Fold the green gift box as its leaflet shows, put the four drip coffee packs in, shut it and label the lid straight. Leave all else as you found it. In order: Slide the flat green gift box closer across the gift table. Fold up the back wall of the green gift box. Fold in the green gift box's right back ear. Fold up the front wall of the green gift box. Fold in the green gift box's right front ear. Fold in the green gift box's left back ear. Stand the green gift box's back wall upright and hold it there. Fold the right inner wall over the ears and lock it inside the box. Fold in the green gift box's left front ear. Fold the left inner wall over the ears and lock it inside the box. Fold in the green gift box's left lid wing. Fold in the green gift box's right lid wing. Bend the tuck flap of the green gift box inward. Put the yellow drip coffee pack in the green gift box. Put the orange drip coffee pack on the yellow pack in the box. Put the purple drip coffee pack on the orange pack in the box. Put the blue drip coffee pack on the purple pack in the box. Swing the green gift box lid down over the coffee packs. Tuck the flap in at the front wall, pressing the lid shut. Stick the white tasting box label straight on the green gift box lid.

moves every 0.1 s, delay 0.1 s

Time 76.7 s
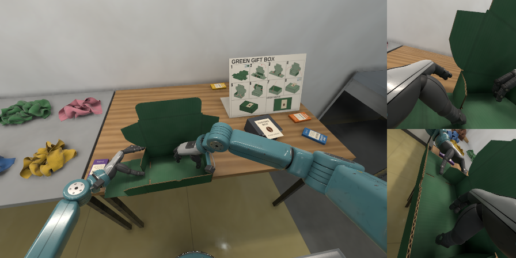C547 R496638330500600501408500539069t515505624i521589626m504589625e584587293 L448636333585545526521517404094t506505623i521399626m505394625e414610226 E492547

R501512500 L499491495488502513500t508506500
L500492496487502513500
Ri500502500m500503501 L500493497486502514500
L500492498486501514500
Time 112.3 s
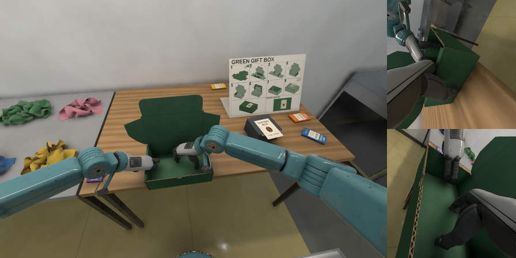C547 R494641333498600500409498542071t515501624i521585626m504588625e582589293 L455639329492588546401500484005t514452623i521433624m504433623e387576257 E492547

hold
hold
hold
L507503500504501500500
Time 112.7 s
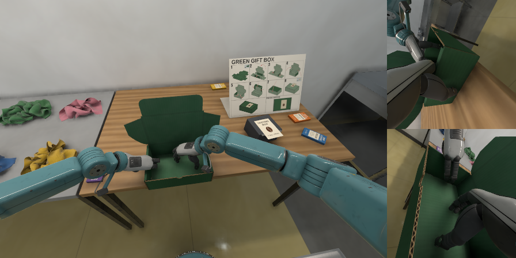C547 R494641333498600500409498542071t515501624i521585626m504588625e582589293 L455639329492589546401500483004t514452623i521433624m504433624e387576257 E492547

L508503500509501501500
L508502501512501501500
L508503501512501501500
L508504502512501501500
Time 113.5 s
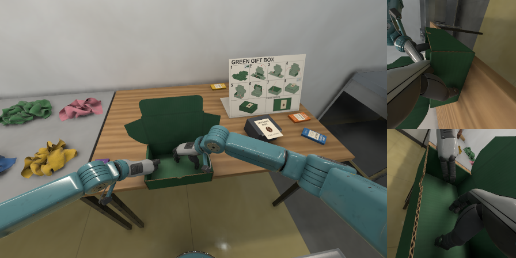C547 R494641334498600500409498542071t515501624i521585626m504588625e582589294 L455639330489576564401499483004t517454623i521435624m505434624e387582250 E492547

L506521502506502500500
L506525502506502501500
L505528502506502502500
R500502503 L500502503499500500500
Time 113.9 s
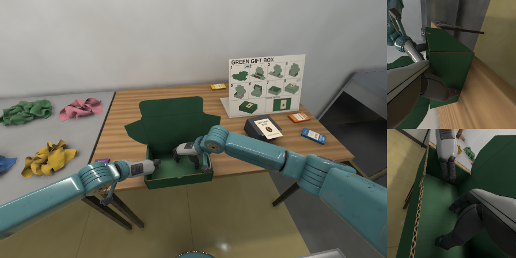C547 R494642334499600500409498542071t514501624i521586626m504589625e582589294 L456640331489576564402501482004t516456624i521436623m505436623e388583250 E492547

Li500502499
hold
Lt504470486i500509497m500511497
hold
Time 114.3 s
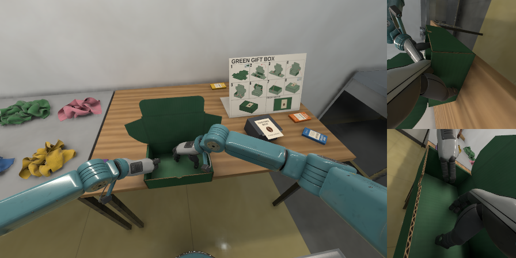C547 R494641333499600500409499542069t515504624i521587626m504589625e582588293 L455639330488578562402500481004t515452623i521433624m505432624e387582250 E492547

R500503501500500500500 Lt503479491i499507498m500509497
R500506500 L502502500503502500500t501494497i500502500m500503499
R500509500 L503501500t500501499i500499500m500499500
R501512500 L503500500503502500500t500501499i500498500m500498500
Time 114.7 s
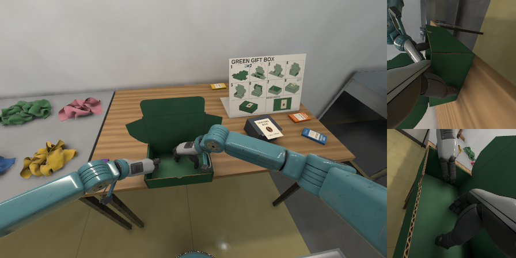C547 R494641334498600500409499542070t515503624i521587626m504589625e581589293 L455639330489577563402500482005t515453624i521433624m505432624e387582250 E492547

R501514499 L503500501503502500500t500501499i500497500m500497500
R502515499 L503499501502502500500t500500499i500497500m500497500
L502499501501502500500t500507499i500493501m500494500
L502499502501502500500t500521499i500486501m500488500
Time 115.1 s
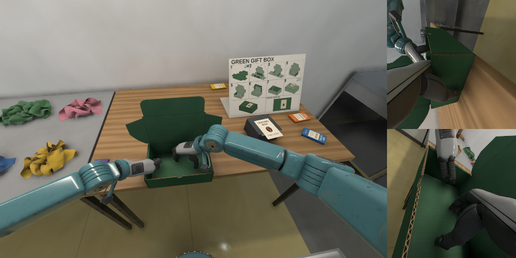C547 R494641334498600500409498542071t515501624i521586626m504588625e581589294 L456638331490575565401500484014t515459624i521430624m505429625e387582250 E492547

L502499502501502500500t501532499i500482502m500484501
L501499502t500530500i500481501m500482501
L501494500499501500500t500523501i500484501m500482501
L501478495495501499500t500512501i500489500m500489500
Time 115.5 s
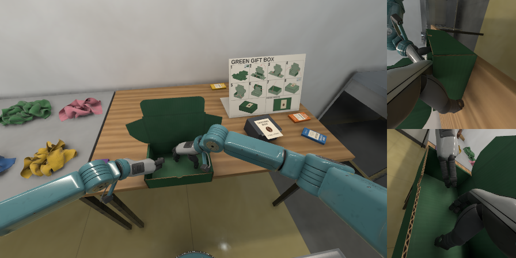C547 R494641334498600500409498542071t515501624i521586626m504588625e581589294 L457638331491575566401500487060t515486624i521411626m505412626e387582250 E492547

L500462491490500498500i500496499m500496499
L495455490484497496500t500501500i500501499m500502499
L489459491480493494500i500503499m500503500
L479471496478487491500i500503500m500504500
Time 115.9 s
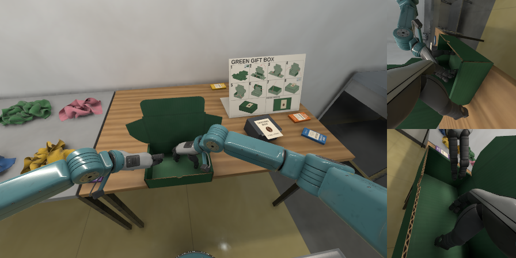C547 R494641334498600500409498542071t515501624i521586626m504588625e581589294 L456622326493585553401502484080t515498625i521402626m504404625e381570253 E492547

L471483500477482489500i500504500m500504500
L466489502477479489500i500504500
L466489504477479488500i500504500
L470491508477482485500
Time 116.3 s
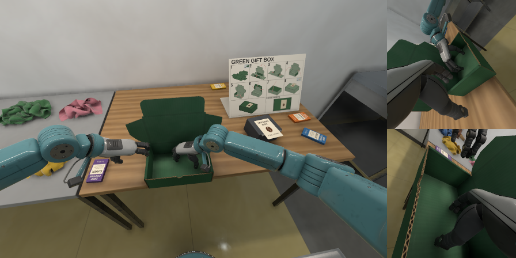C547 R494641334498600500409498542071t515501624i521586626m504588625e581589294 L445615324498598522409507458076t515498625i521407625m505408625e377564251 E492547

L474493513478484481500
L477495517479485479500
L479496518480485478500
L479496519481485478500
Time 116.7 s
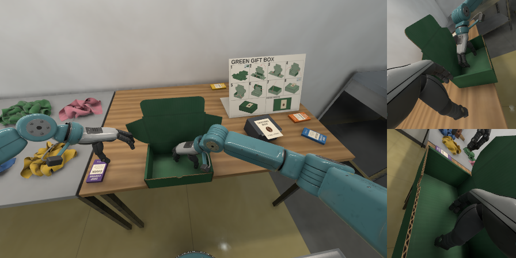C547 R494641334498600500409498542071t515501624i521586626m504588625e581589294 L435612328523597493425513435075t515498625i521408626m505408625e378564252 E492547

L479497519481486478500
L479498518480486477500
L481499519482485477500
L488499524490484476500
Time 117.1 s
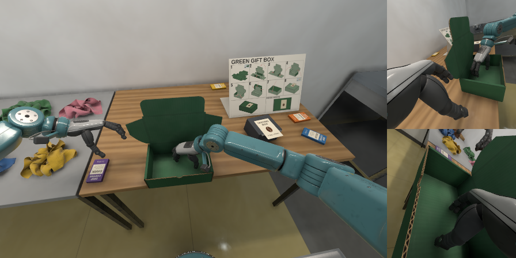C547 R494641334498600500409498542071t515501624i521586626m504588625e581589294 L429609333552583478442515420075t515498625i521408626m505408625e382567256 E492547

L496500528498482475500
L501501531504481475500
L504501532507480475500
L505501533508480475500e529534502
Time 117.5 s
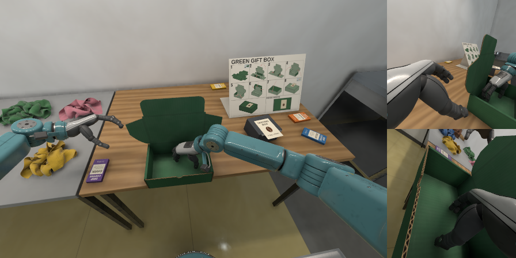C547 R494641334498600500409498542071t515501624i521586626m504588625e581589294 L428607346584553493475528407075t515498625i521408626m505408625e391578260 E492547

L507502532507480475500e537536504
L512503530506481476500e542534506
L519503527506484480500e541528506
L527503519503490488500e531521502
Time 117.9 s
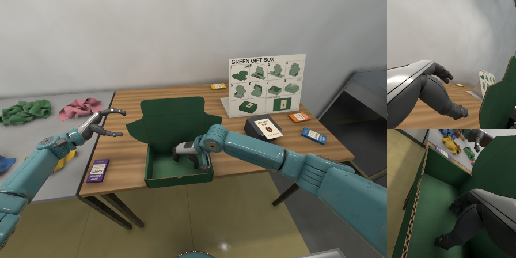C547 R494642334498600500409498542071t515501624i521586626m504588625e581589294 L431606358595524519508539408075t515498625i521408626m505408625e402589262 E492547

L530502510e519513498
L519500504e508506497
L507501502e502502499
Le500501500
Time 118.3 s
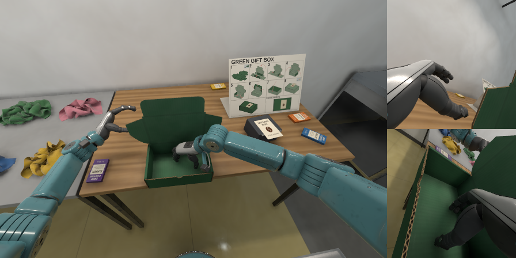C547 R493642334498600500409498542071t515501624i521586626m504588625e581589294 L441606363595513528520540411075t515498625i521408626m505408625e411595262 E492547

hold
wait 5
L500502502
hold
hold
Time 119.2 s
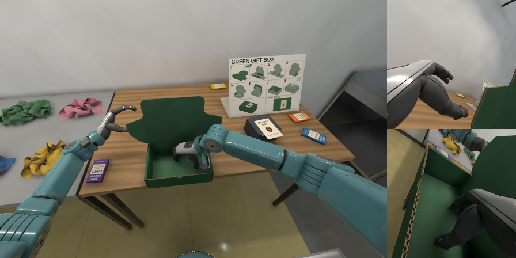C547 R493641334498600500409498542071t515501624i521586626m504588625e581589294 L441606363595513528520540411075t515498625i521408626m505408625e412595262 E492547

L499501499
L501502489
L502502477499500499500
L504503469498500499500
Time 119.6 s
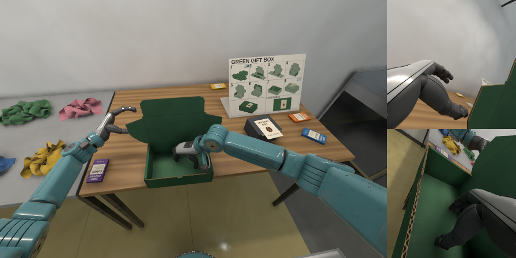C547 R493641334498600500409498542071t515501624i521586626m504588625e581589294 L442606359595513528520540411075t515498625i521408626m505408625e410598256 E492547

L504502468497500499500e485510461
L504503468496500499500e485506463
L505503470495500498500e487504465
L512505474494501498500t502504500e489502472
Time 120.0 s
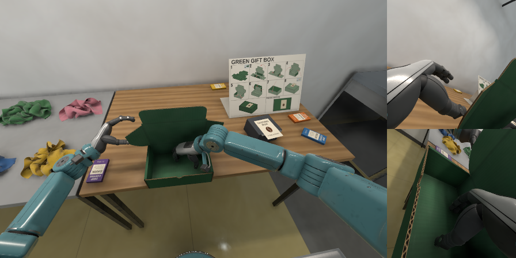C547 R494642334498600500409498542071t515501624i521586626m504588625e581589294 L444607345595514528522535409071t514494625i521408626m505408625e404602240 E492547

L520505481493503498500t502506499e492500483
L527503493497507499500
L529501503504509500500t502506499
L528498508512510502500t502505500
